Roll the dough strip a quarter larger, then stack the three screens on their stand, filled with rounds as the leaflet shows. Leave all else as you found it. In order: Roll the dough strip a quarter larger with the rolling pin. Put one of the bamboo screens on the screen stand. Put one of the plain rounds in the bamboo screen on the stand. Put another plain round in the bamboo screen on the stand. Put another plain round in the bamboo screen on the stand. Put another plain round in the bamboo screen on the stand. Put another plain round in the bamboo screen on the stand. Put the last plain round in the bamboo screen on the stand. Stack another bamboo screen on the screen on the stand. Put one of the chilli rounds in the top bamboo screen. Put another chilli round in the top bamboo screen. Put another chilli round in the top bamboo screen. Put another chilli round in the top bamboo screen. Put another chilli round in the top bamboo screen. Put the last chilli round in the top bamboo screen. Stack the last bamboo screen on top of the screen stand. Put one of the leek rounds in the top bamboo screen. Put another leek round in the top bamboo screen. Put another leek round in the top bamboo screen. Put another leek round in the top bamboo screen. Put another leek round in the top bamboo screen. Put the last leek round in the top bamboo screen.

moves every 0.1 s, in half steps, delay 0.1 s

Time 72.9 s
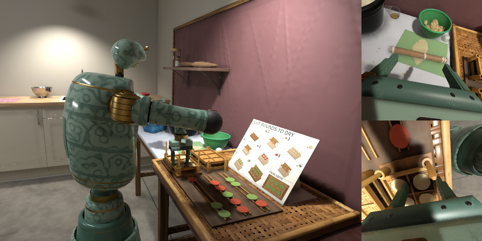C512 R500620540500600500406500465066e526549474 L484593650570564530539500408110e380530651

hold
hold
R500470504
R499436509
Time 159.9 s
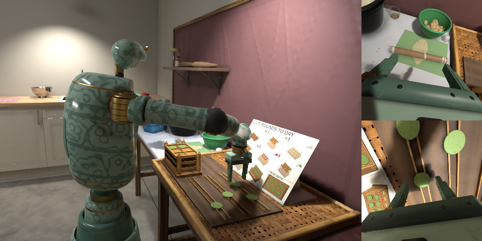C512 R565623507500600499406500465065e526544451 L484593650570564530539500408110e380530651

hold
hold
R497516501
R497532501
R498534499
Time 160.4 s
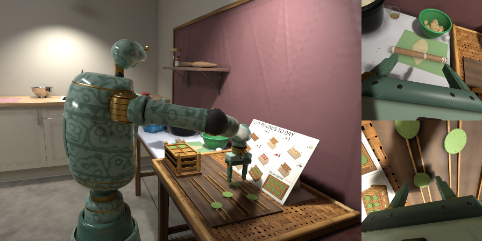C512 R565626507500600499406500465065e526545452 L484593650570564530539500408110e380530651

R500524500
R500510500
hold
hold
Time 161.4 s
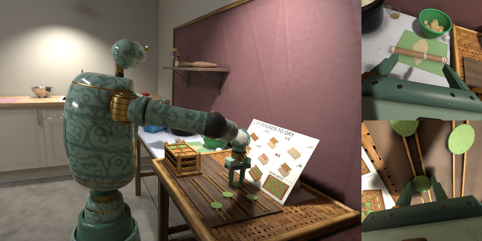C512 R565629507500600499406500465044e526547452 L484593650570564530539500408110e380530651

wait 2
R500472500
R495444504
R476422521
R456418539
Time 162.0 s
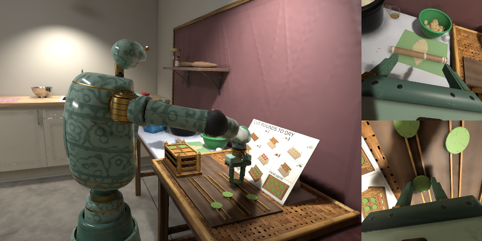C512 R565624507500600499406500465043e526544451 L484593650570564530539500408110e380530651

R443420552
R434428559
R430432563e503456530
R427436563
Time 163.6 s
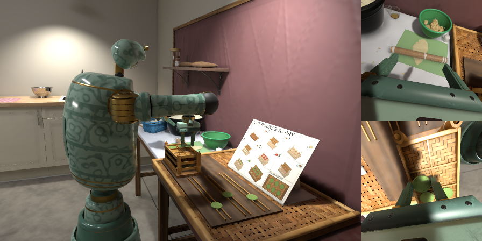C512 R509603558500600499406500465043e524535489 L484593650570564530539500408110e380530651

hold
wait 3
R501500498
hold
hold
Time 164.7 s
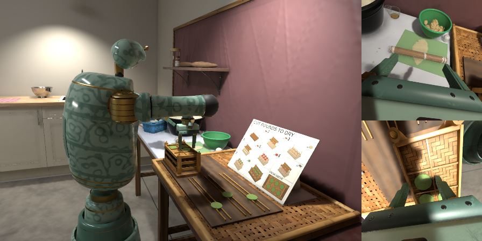C512 R509604558500600500406500465065e524536489 L484593650570564530539500408110e380530651

hold
hold
R508472486
R519448469
R533456441
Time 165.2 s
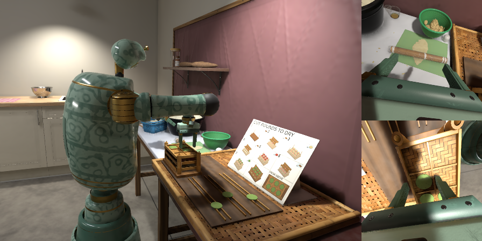C512 R510601556500600500406500465065e525535487 L484593650570564530539500408110e380530651

R544478415
R553494401
R556498399
R555502400
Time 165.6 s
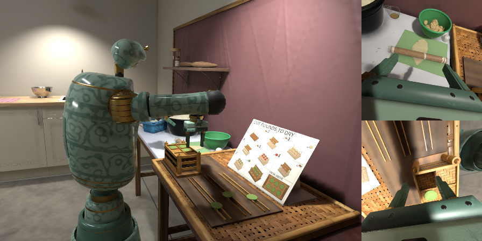C512 R520596539500600500406500465065e527530470 L484593650570564530539500408110e380530651

R554506402
R554516402
R553526404
R552536405499500502500e480508420
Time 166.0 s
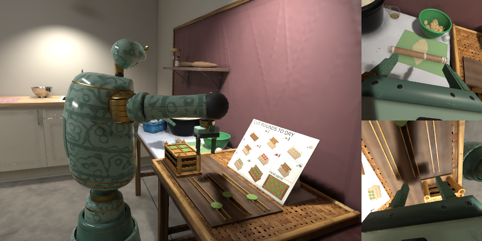C512 R531599518500600500407500464065e526530450 L484593650570564530539500408110e380530651

R551540407
R550542409
R549544411
R548548412
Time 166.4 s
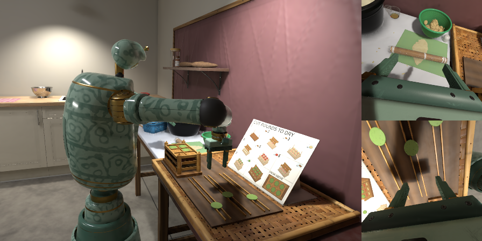C512 R543608497500600500407500464065e520534431 L484593650570564530539500408110e380530651

R545552417
R533558441
R518560466
R508542486
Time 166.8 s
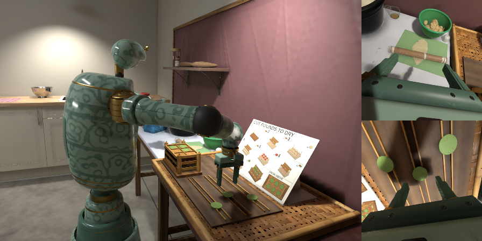C512 R550619484500600500407499464065e517538425 L484593650570564530539500408110e380530651

hold
hold
hold
hold
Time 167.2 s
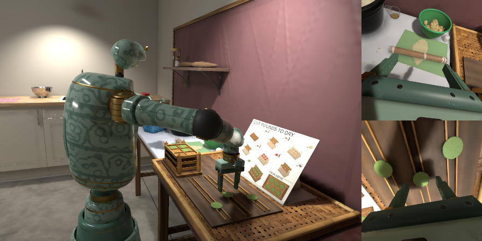C512 R551623483500600499407500464065e517540425 L484593650570564530539500408110e380530651

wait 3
R497500501
hold
hold
R500498500
R500508500
R500524500
R500532500
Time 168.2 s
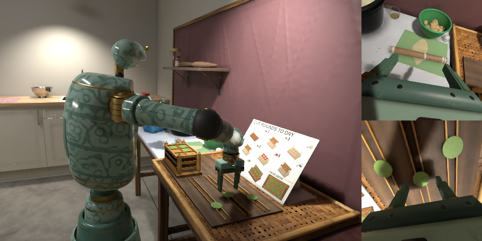C512 R551623483500600499407500464065e517541425 L484593650570564530539500408110e380530651

R500530500
R500518500
R498508499
hold
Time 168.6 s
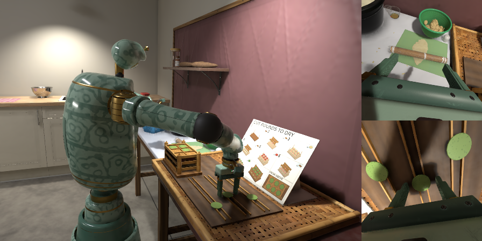C512 R551629483500600499407500464065e518544427 L484593650570564530539500408110e380530651

hold
R500498500500500500478
hold
hold
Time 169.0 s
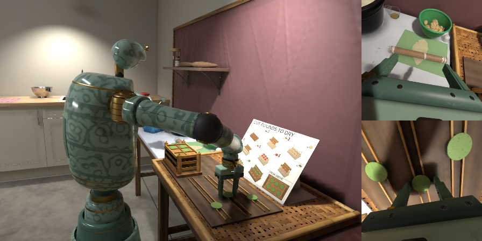C512 R551629483500600499407500464044e518544427 L484593650570564530539500408110e380530651

hold
hold
R498500499500500500497
R498500499500500500490
hold
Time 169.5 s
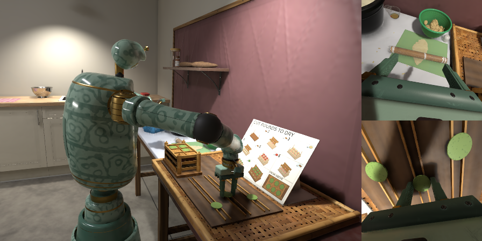C512 R551629483500600499407500464038e518544427 L484593650570564530539500408110e380530651

R500500500500500500505
R500500500500500500505
hold
hold
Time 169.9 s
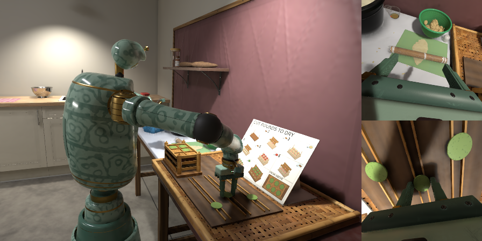C512 R551629483500600499407500464042e518544427 L484593650570564530539500408110e380530651

hold
hold
R500498500500500500497
R500498500500500500509
hold
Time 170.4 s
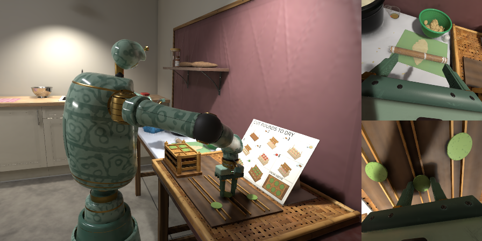C512 R551629483500600499407500464041e518544427 L484593650570564530539500408110e380530651

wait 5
R498498499
R498496499
R500492500
R500486500e499486497
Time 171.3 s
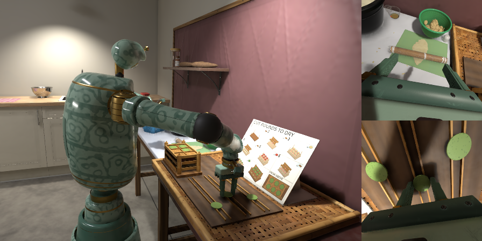C512 R551629483500600499407500464041e518544427 L484593650570564530539500408110e380530651

R500480500
R498472499
R498468499
R500476500
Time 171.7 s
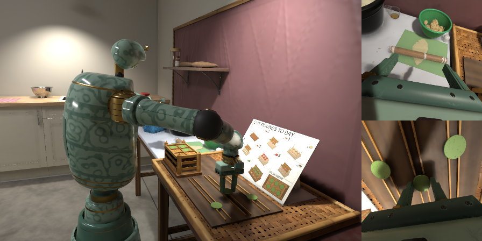C512 R551623483500600499407500464041e517540426 L484593650570564530539500408110e380530651

hold
hold
hold
R487490513
R473476530
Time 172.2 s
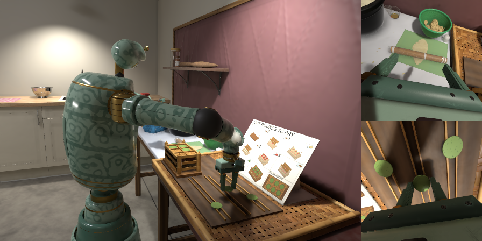C512 R551622483500600499407500464041e517540426 L484593650570564530539500408110e380530651

R458462550
R447454564
R443448571
R441448572
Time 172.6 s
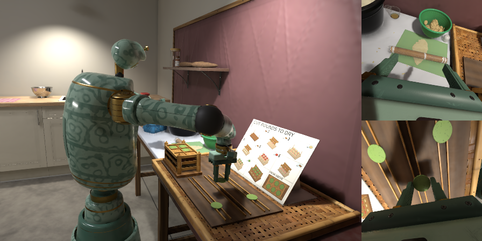C512 R542614495500600499407500465041e520536431 L484593650570564531539500408110e380530651

R440446573e521472547
R440448573
R440450573500500500500
R437454574
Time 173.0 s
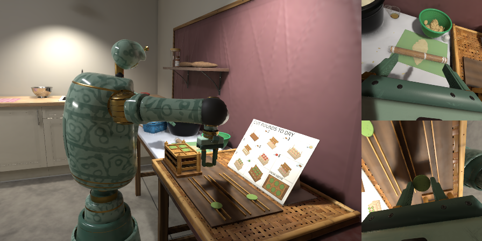C512 R529603510500600499406500465041e524531442 L484593650570564530539500408110e380530651

R438464577
R434474582
R433488584
R432496583500500500500
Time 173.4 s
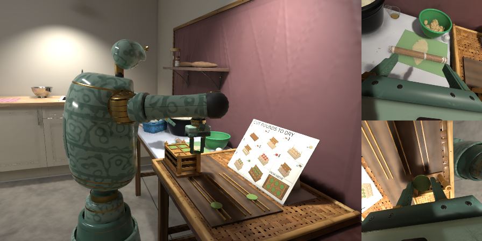C512 R518597525500600499406500465041e527530454 L484593650570564531539501408110e380530651

R431500584
R432500583e492500598
R434508579e486508597
R440520573
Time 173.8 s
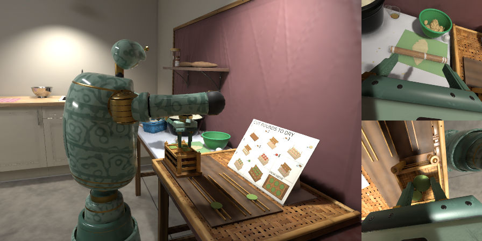C512 R502596544500600499406500465041e526531480 L484593650570564531539501408110e380530651

R460536551
R483542525
R495530504
hold
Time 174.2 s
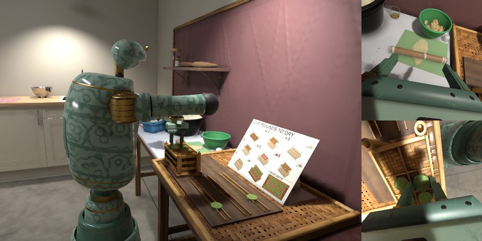C512 R494603554500600499406499465041e524535489 L484593650570564530539500408110e380530651

hold
R500500500
R500500500500500500524
hold
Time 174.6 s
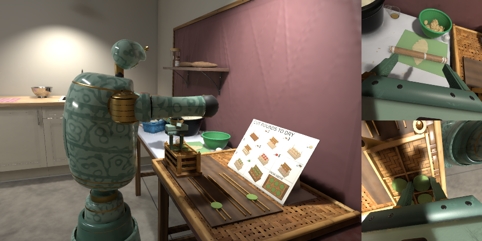C512 R494604554500600500406500465041e524536489 L484593650570564530539500408110e380530651

hold
hold
hold
hold
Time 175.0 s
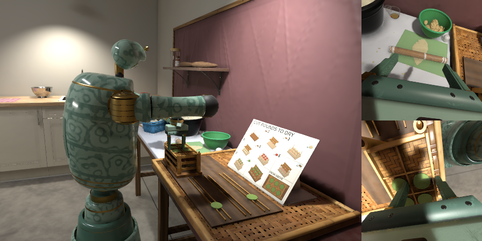C512 R494604554500600499406500465065e524536489 L484593650570564530539500408110e380530651

R511472490
R526448476
R548454454
R570480435
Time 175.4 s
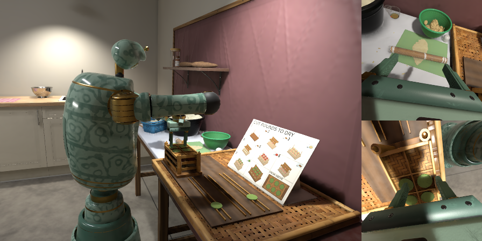C512 R498597550500600500406500465065e525533486 L484593650570564530539500408110e380530651

R582496426
R583498424
R580498425
R581500423
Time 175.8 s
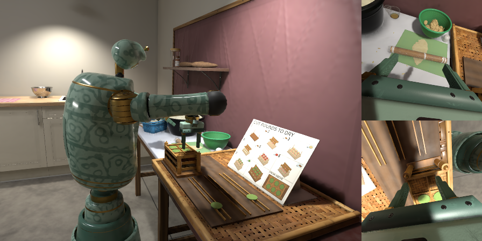C512 R515596535500600500406500465065e528530467 L484593650570564530539500408110e380530651

R583506424
R583510424500500500500
R581518427
R581524427
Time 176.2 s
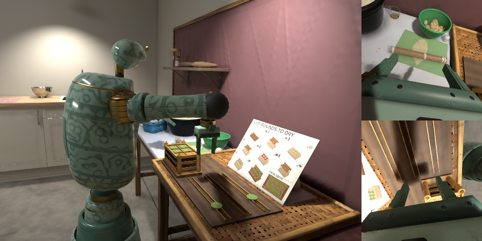C512 R532598519500600500407500465065e526530450 L484593650570564530539500408110e380530651

R579530426e487506452
R579532426
R581532427
R581532427
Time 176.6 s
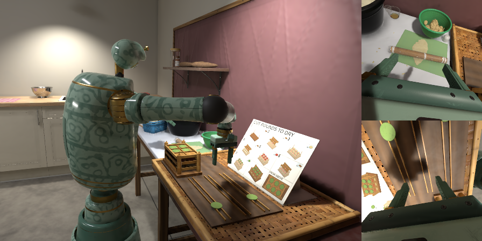C512 R549604504500600500407500464065e523532439 L484593650570564530539500408110e380530651

R581532427
R577532430
R578536428
R574540435
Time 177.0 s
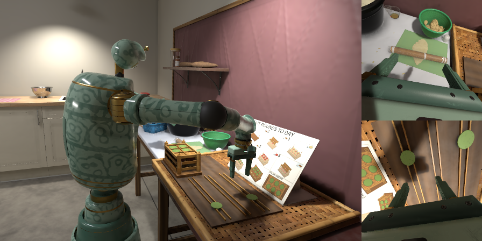C512 R566611488500600499407499464065e522535435 L484593650570564530539500408110e380530651

R554550453
R531556476501500498500
R511538493
R503516499
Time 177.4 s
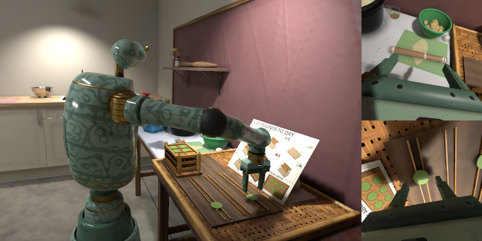C512 R575622479499600500406499465065e522541436 L484593650570564530539500408110e380530651

hold
hold
R498516499
R498532499
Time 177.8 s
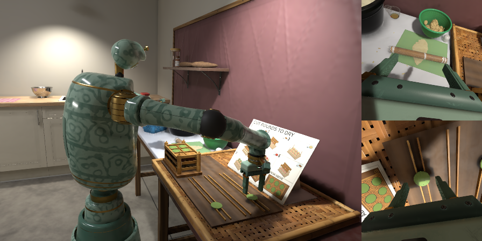C512 R576623479500600500407500464065e522543437 L484593650570564530539500408110e380530651

R498532499
R500522500
R500512500
hold
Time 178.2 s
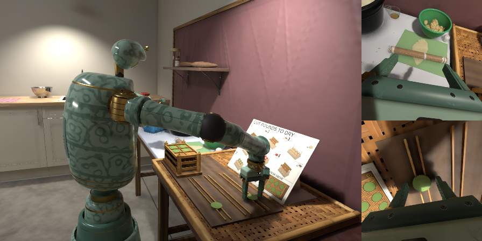C512 R576629479500600500407500465065e523546438 L484593650570564530539500408110e380530651

hold
hold
R498498499500500500478
hold
hold
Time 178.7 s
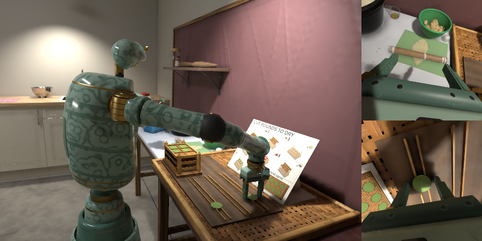C512 R575629479500600500407500464044e523546438 L484593650570564530539500408110e380530651

R500500500
hold
R500500500500500500497
R500500500500500500490
hold
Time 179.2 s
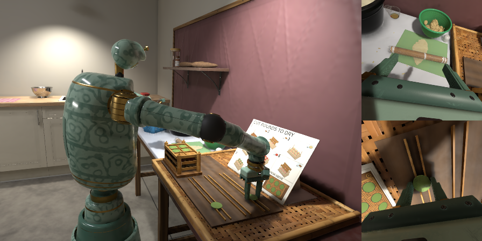C512 R576629479500600500406500465040e523546438 L484593650570564530539500408110e380530651

R498500499500500500504
R498498499500500500505
hold
hold
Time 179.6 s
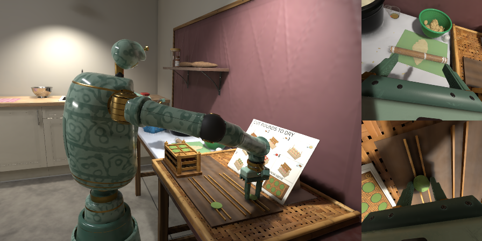C512 R576629479500600500406500465041e523546438 L484593650570564530539500408110e380530651

R500500500
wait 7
R500498500
R500496500
R500492500
R498486499
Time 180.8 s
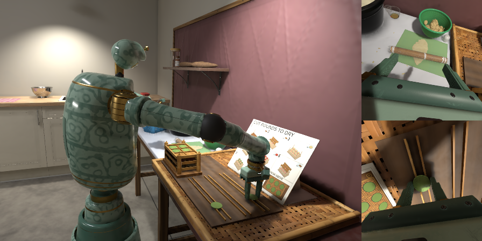C512 R576629479500600500406500465042e523546438 L484593650570564530539500408110e380530651

R498480499
R500472500
R500468500
R500476500
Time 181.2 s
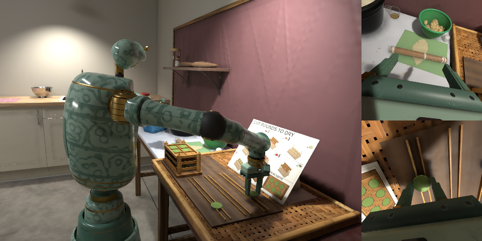C512 R576624479500600500406500465042e522544437 L484593650570564530539500408110e380530651

hold
hold
hold
R485492514
R469482528
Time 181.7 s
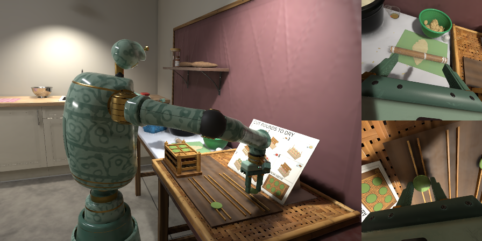C512 R576622479500600500406500465042e522542436 L484593650570564530539500408110e380530651

R453470547e501476498
R441462560
R433458569
R429458572
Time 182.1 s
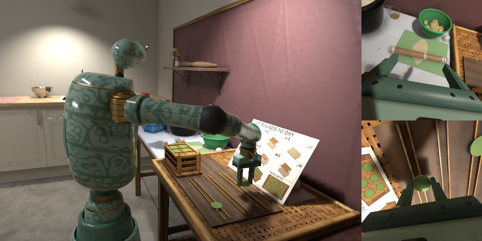C512 R565616490501600500407500465042e522537436 L484593650570564530539500408110e380530651

R432458571
R431458573499500502500
R432458571
R432458571
